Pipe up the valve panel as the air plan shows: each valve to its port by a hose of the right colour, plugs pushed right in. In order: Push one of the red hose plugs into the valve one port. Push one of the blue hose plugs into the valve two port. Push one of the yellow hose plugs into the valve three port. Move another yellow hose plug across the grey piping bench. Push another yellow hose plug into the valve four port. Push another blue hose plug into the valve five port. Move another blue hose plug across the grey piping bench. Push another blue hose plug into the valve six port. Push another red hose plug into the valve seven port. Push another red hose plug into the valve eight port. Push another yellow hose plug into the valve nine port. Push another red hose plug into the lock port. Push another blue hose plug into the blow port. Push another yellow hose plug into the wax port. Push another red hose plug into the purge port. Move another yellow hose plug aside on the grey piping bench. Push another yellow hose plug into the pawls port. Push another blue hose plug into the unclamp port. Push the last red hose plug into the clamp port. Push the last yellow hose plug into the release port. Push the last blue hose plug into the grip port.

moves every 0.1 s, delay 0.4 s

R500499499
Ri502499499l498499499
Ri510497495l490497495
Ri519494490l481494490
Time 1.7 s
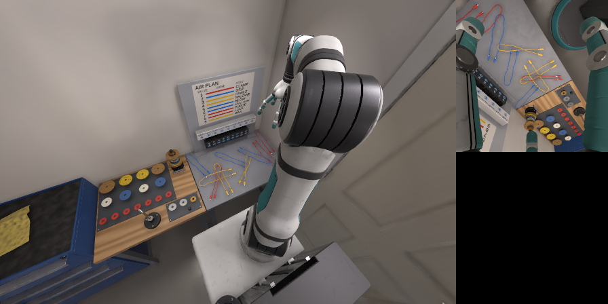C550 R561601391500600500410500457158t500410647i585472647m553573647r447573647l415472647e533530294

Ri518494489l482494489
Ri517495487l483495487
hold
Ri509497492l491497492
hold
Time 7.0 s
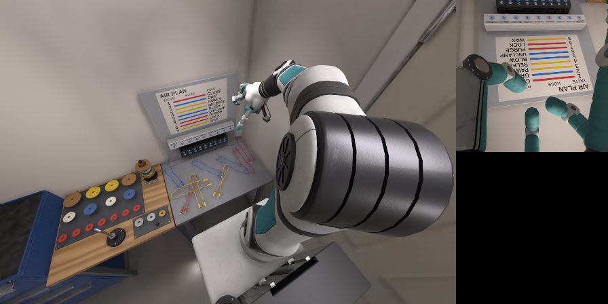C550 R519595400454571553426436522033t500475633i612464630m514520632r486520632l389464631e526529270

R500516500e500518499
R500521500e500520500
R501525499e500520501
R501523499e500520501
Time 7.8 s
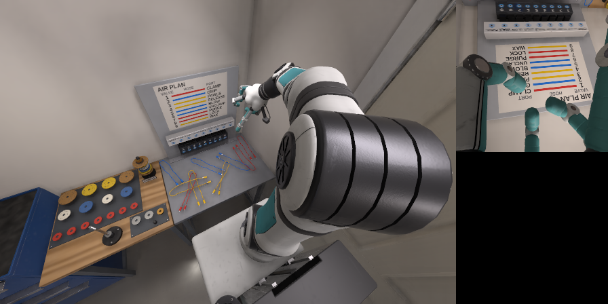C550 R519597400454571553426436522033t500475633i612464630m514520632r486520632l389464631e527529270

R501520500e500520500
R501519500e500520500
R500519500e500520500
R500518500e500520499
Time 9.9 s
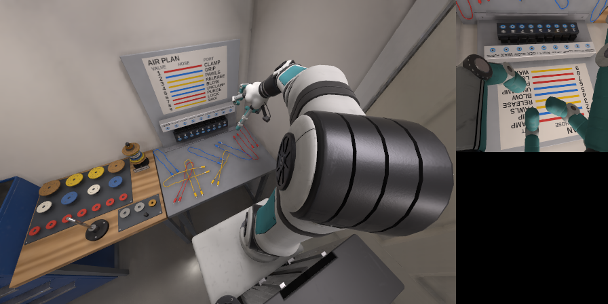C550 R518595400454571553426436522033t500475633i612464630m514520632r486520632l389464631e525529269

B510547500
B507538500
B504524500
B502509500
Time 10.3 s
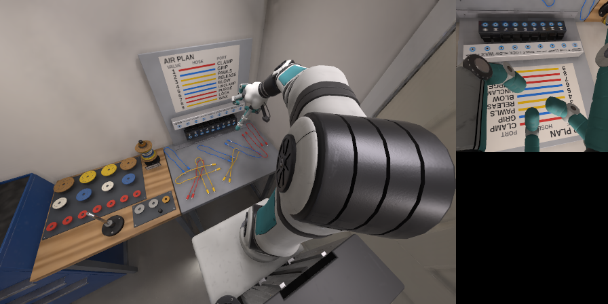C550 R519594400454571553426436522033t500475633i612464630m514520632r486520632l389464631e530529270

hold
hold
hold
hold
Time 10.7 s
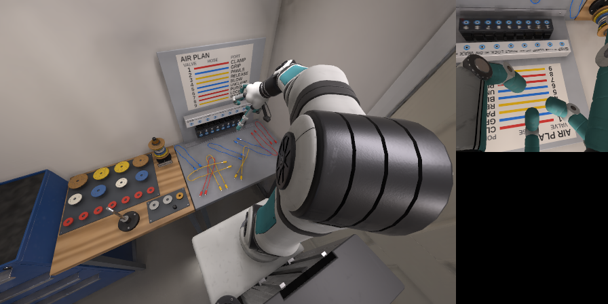C550 R520594401455572553426437522033t500475633i612464630m514520632r486520632l389464631e529529271

hold
hold
hold
R499504497498500501500
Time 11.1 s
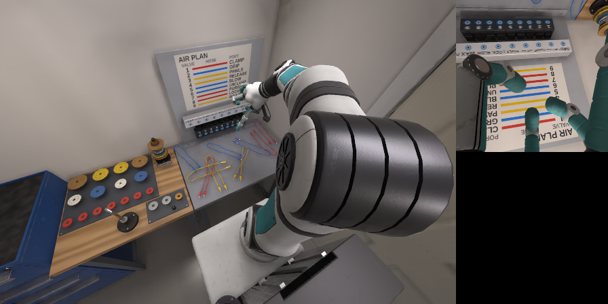C550 R519595400454571553426436522033t500475633i612464630m514520632r486520632l389464631e526529270

R495510494496501501500
R491519491493502502500
R488526487490504504500
R485532484486506505500
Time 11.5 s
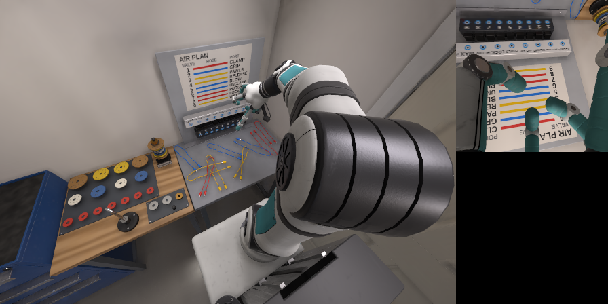C550 R519595400454572553426436522033t500475633i612464630m514520632r486520632l389464631e527529270

R483535482482508505500
R482537481480510505500
R482537481479512504500
R483536482478513503500
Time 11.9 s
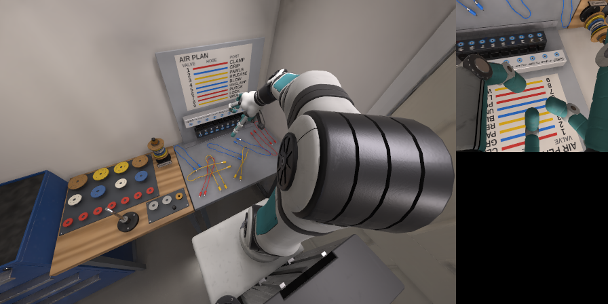C550 R513607394453577544432437537033t500475633i612464630m514520632r486520632l389464631e527529271

R483536482478514502500
R483535482478515501500
R483535482479516499500
R483535483479516497500
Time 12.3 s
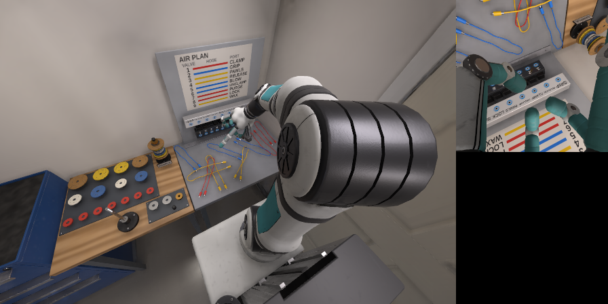C550 R504624386454585526446449567033t500475633i612464630m514520632r486520632l389464631e528528277

R483534483479516496500
R483534482480516495500
R482535482481516493500
R482536482482515491500
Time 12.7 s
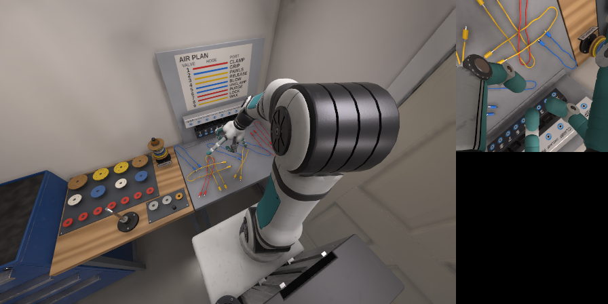C550 R496640377458591508465476591033t500475633i612464630m514520632r486520632l389464631e528529287

R482536481483514490500
R481536480484513489500
R481537480486511488500
R481539480487509488500
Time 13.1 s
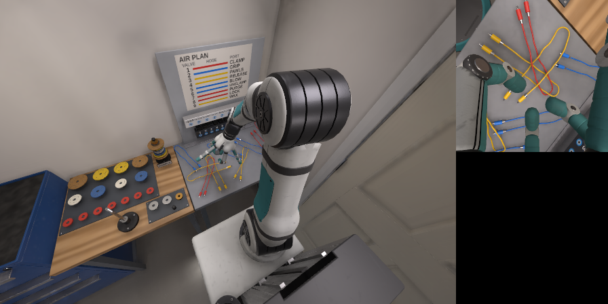C550 R489654370466594491485504599033t500475633i612464630m514520632r486520632l389464631e525530296

R481539480489507488500
R483536482491504490500
R487531485493502492500
R493524491496501495500
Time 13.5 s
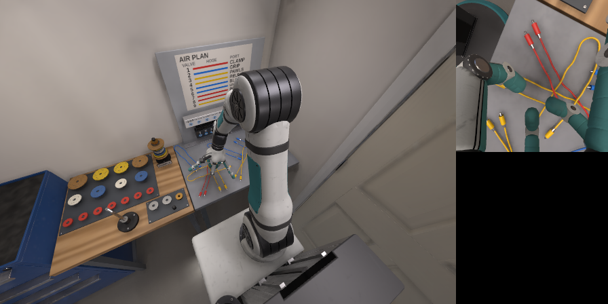C550 R481671361480594473506528596033t500475633i612464630m514520632r486520632l389464631e518536311

R497516496
R500507499500501500500
hold
hold
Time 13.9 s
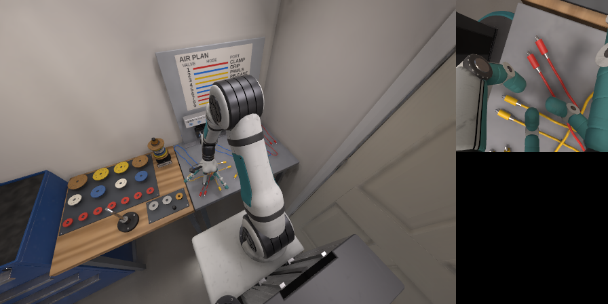C550 R474687353492592461517540590033t500475633i612464630m514520632r486520632l389464631e506545324

hold
hold
R502498499
hold
hold
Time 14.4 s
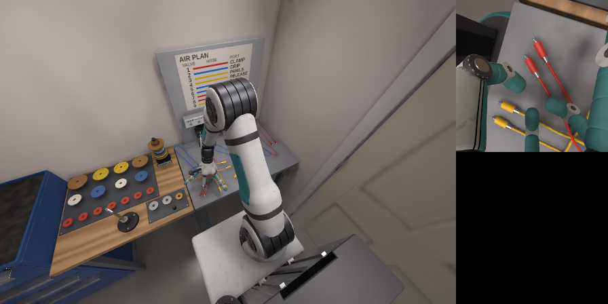C550 R473690353492592461518540590033t500475633i612464630m514520632r486520632l389464631e504548327

hold
R499503496500505501500t500498500m501502500r499502500
R496507492499512501500
R494510489500521501500t500498500
R493512488500528502500
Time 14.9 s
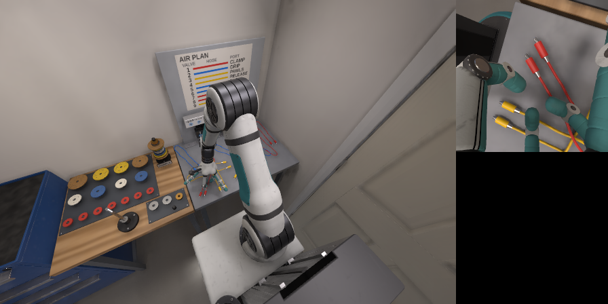C550 R474690353492592461518540590033t500475633i612464630m514520632r486520632l389464631e504547327

R493511488500528501500
R494510490500523500500
R497510494500515499500
R500510497500508499500
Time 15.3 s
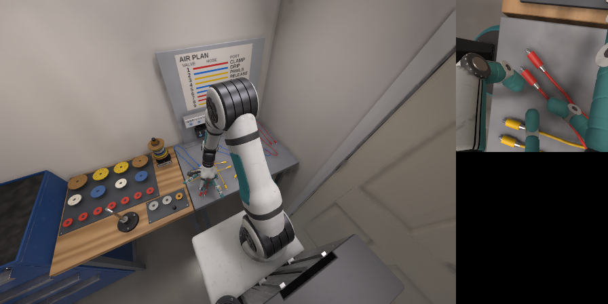C550 R470694349480591465543541580037t500473633i612464630m515522632r485522632l389464631e505548327

R501508499
R501504499
R502501499500493501500
R503500499500486500500
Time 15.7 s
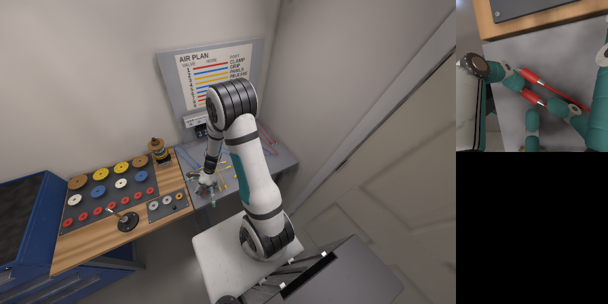C550 R468699347473592470563540567038t500473633i612464630m515522632r485522632l389464631e503549328

R503500499500483500500
R502499499500483500500
R502499499500483500500
R503499499500483500500
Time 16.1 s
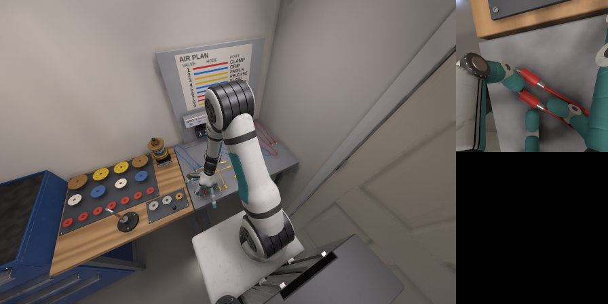C550 R468701346476592468555540573038t500473633i612464630m515522632r485522632l389464631e502550330

R503500499500483500500
R502500499500485500500
R502500499500491500500
Rm501500500
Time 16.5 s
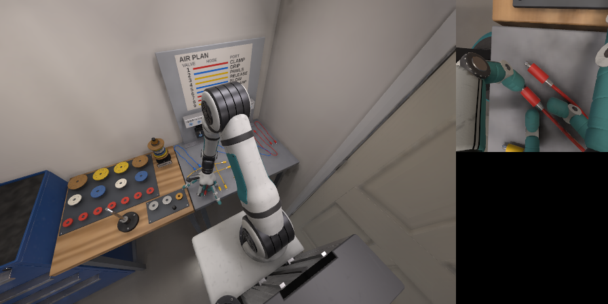C550 R469701346484592463537540584038t500473633i612464630m515522632r485522632l389464631e501551330

R501501499
Rr499500501
Rm501500501
hold
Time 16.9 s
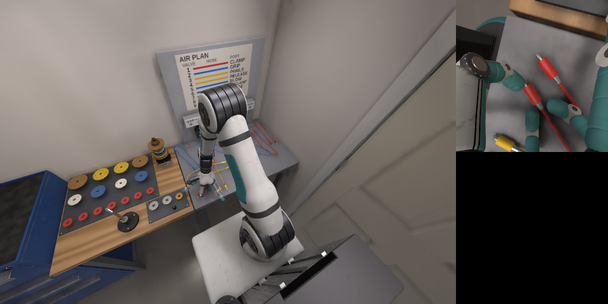C550 R470701346491592461521540589037t500473633i612464630m515522632r485522632l389464631e499552330

Rt500502500i501500499m500499501r501499500
Rt500505500m498497500r503496500
Rt500508500m496494500r505494500
Rt500510500i502499498m494492500r506492500l499500498
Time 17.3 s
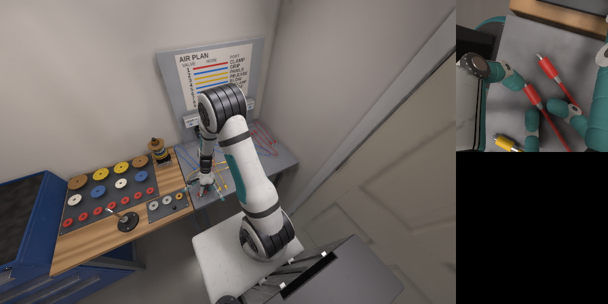C550 R470701346491592461522540589037t500473633i612464630m515521632r484521633l389464631e498552330

Rt500511500m493491500r507491500
Rt500501499i502499498m499499499r501498499
Rt500500498i498501501m499499498r501499498l501500500
Ri495502504r501500497l502501502
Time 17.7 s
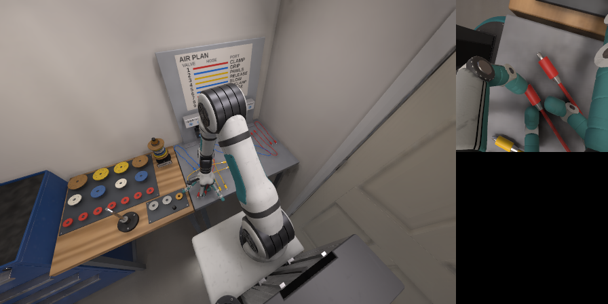C550 R470701345491592461521540589023t500481633i611464631m512516633r488516633l389464631e498552330

Rt500503499i494502505m497497498r503497498l503501503
Ri496501503l503501502
Ri499500501m497498499
Rl503501502
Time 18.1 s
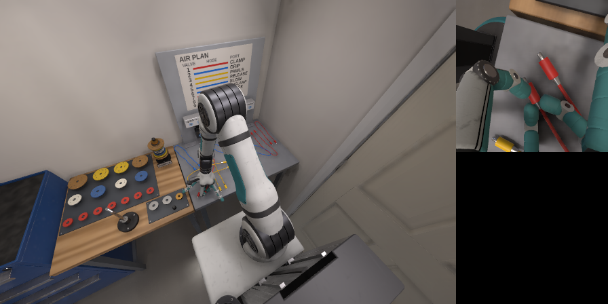C550 R470701345491592461522540589016t500485631i607465634m511513632r490512632l394466635e498553330

Ri501500499l505501503
Rl505501503
R502500500l505501503
Ri497501502l504502503
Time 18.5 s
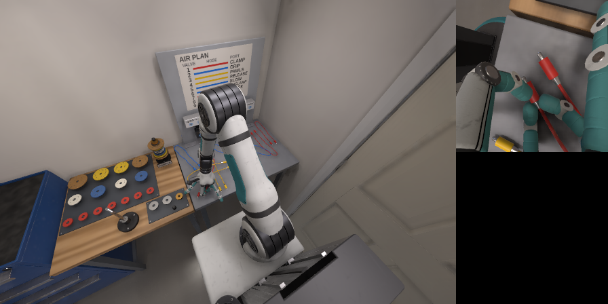C550 R470701345491592461522540589013t500487630i602467639m510511632r490511632l397467638e498553330

R501500499i496501502l504502502
R501500499
Ri497501502
R501500500i496501502l501500500
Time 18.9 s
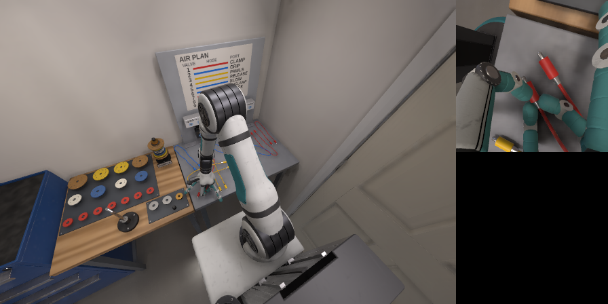C550 R470701345491592461522540589013t500487631i601467639m510511632r490510632l403468641e499553331

hold
R501497499
R501493499
R501490500
R501488500
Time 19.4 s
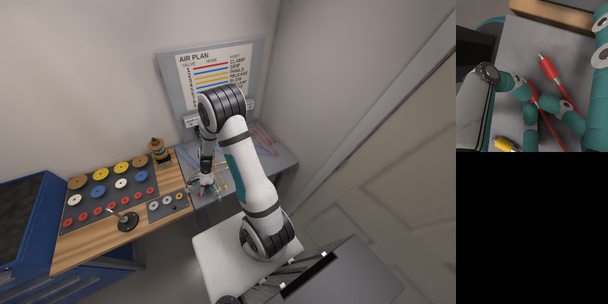C550 R470702345491592461522540589012t500487630i595469642m510511632r490510632l407470643e498553331

R502485500
R502483499
R501481499
R501482500
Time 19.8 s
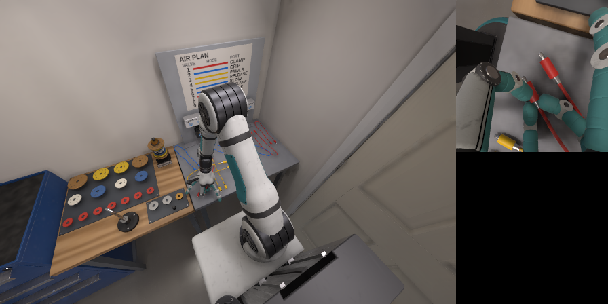C550 R470699345491592461522540589012t500487630i594469643m510511632r490510632l407470643e500550328

R501489500
hold
hold
R501498505500503501500t500501499i499500500m497498498r504499498
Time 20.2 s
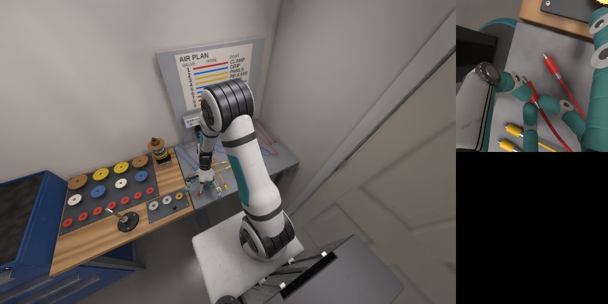C550 R470691345491592461522540589012t500487630i594469643m510511632r490510632l407470643e502546324

R501495512501507502500t500502499i498501501m496498498r504498498l502500501
R500492520501514503500i497501502l503501502
R499490526500522504500t500502499m496498497r504498497
R500490529498527505500i498501501l502501501
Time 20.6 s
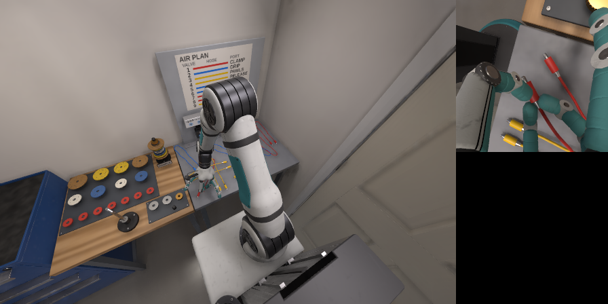C550 R470690345491592461522540589012t500487630i594469643m510511632r490510632l407470643e503546323

R500490529497530505500i498501501
R499491529496531505500l501500501
R499492528494532506500
R500493526493532506500
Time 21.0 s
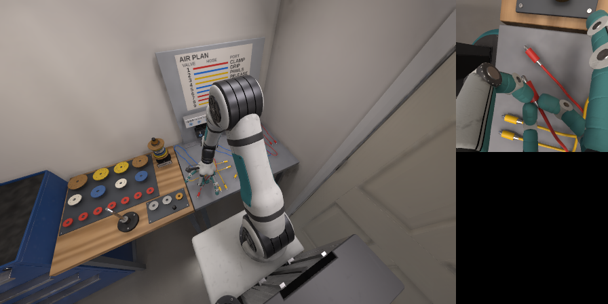C550 R469686356476591466543542580010t500489629i591470644m510511632r490510632l409471644e509545325

R500494525493532506500
R499495525492532507500
R499495525491532508500m496498498
R499496526490531508500
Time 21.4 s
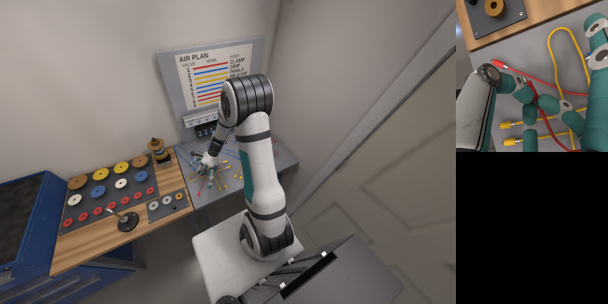C550 R468682369454585476571552548010t500490629i589471645m510511632r490509632l410471645e514546328

R499497525489530508500
R499498526489530508500
R499499526489530508500
R499500526489529509500
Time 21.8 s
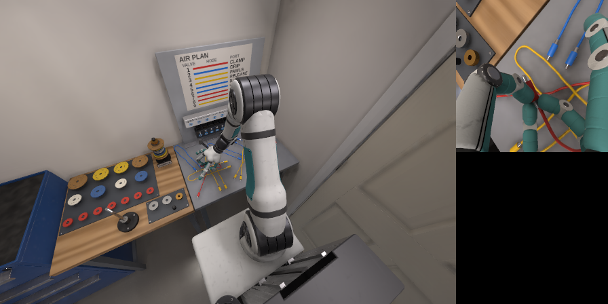C550 R467680380439578490578562508010t500490629i589471645m510511632r490509632l410471645e517547330

R498501527488528510500
R498502529488528510500
R498503530489527510500
R497504532490526511500
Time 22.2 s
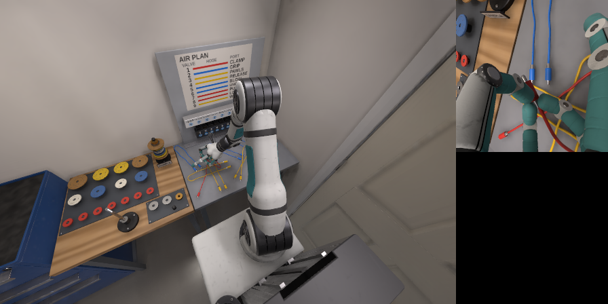C550 R466680394428569510559568457010t500490629i589471645m510510632r490509632l410471645e520550335

R497505533491525511500
R496506533492521510500
R495505532494517509500
R494503528497512506500
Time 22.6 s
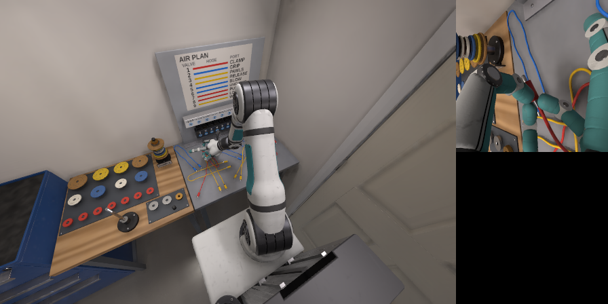C550 R465681406426562527528565430010t500490629i589471645m510510632r490509631l410471645e519554339

R493501522499507504500
R494500515500504502500
R496499509
R498499503501500500500
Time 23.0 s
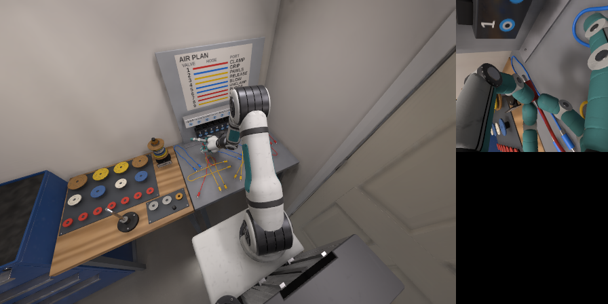C550 R463683423429554545491556418010t500490629i589471645m510510632r490509631l410471645e516562346

R500499500
hold
hold
hold
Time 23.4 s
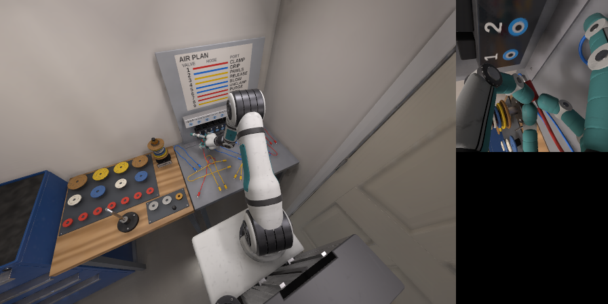C550 R461684430430552548485555418010t500490629i589471645m510510632r490509631l410471645e515564347

hold
hold
hold
R499497504499500502500
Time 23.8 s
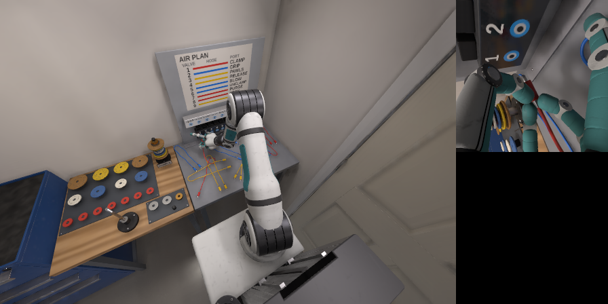C550 R461684430430552548485556418010t500490629i589471645m510510632r490509631l410471645e515564347

R497496508498500504500
R497498509498500504500
R497498509499500503500
R497498508499500502500
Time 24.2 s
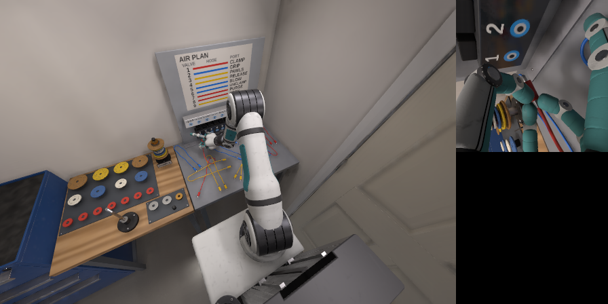C550 R461684430430552548485556418010t500490629i589471645m510510632r490509631l410471645e515565348

R498498507
R498499505
R498499505
R501498504
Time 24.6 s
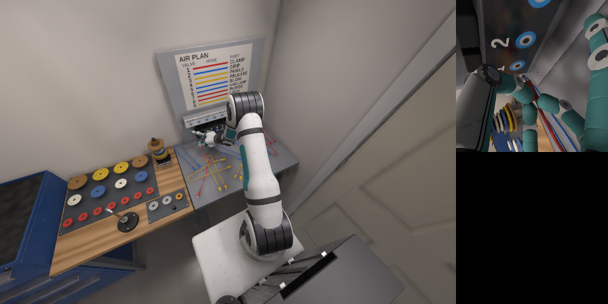C550 R459683434427549547482553417010t500490629i589471645m510510632r490509631l410471645e515567349

R503496504r505498498
R504495504
R505495504m496497497
R504496504r505497497
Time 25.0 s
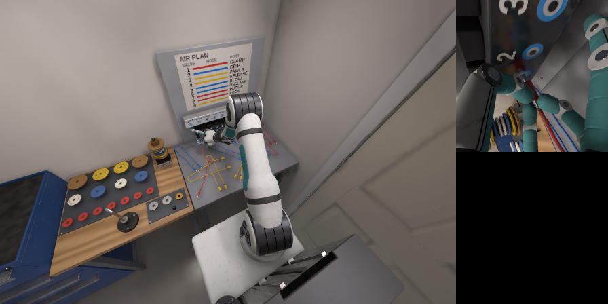C550 R458683437427549547482552417010t500490629i589471645m510510632r490510631l410471645e515568350

R502497503t500501500
hold
hold
R500498502
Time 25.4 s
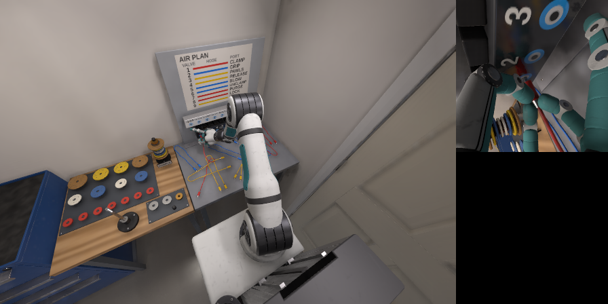C550 R459682438427549546482552417010t500490629i589471645m510511632r490510632l410471645e516568350

hold
hold
hold
hold
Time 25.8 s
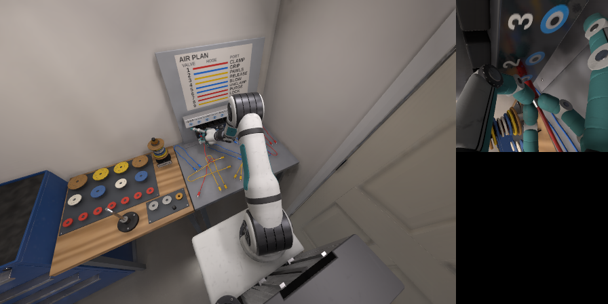C550 R460682438427549546482552417009t500491629i589471645m510510632r490510632l410471645e516568350

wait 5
R500498503t500502499m494496496r506495496l500500499
R499498504t500503498m493495495r507494495
R498498506
R498498508t500502499r507494495
R498498509r507494495
R498497508l500500501
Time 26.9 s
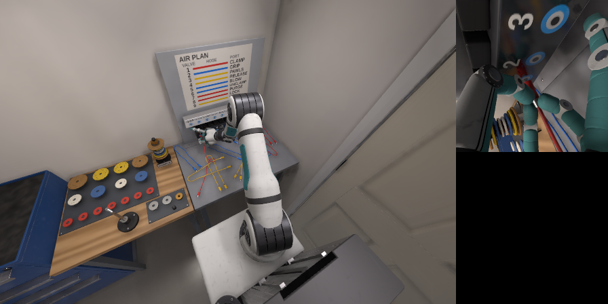C550 R459682438427550546482552416009t500492628i589471645m510510632r490510632l411471645e516568351

R497497509
hold
hold
R500498505t500499501m494495496r507494496
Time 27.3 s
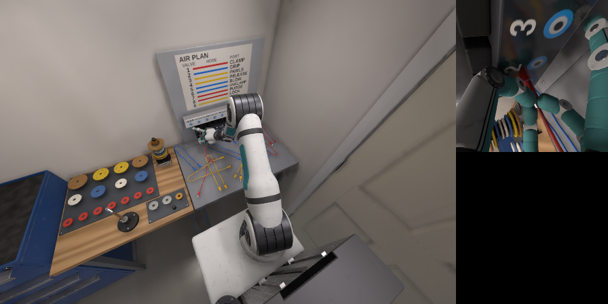C550 R459682440426550546483552416007t500494627i589471645m510510631r490510632l411471644e515569351

R501498501t500498502m494496497r506495497
R502498499t500497503m495497498
R503498497r505497498l500500499
R504498495
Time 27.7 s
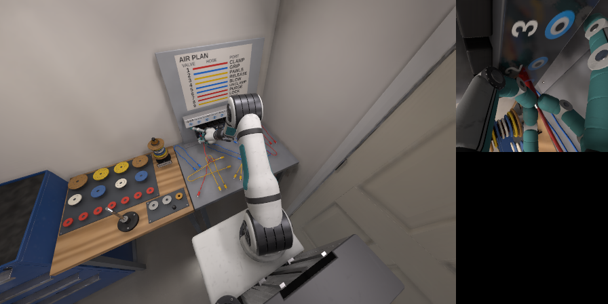C550 R458682440427550546483552416007t500494627i589471645m510510631r490511632l410471645e515569352

R505498493m496498498
R505498493i501499499l498500499
R504498494i503499499l497499499
Rt500499501i504499498l496499499
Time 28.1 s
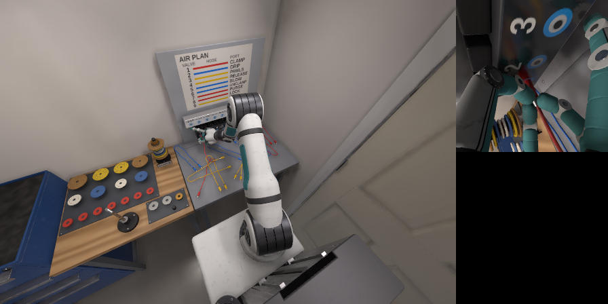C550 R459682439427549547482552417007t500492630i589471645m510509632r490509633l411471645e516568350

Ri504499498r503499499l497499498
R502499498t500500501i503499498m497500499l497499499
Ri503499498l498499498
Rl498499499
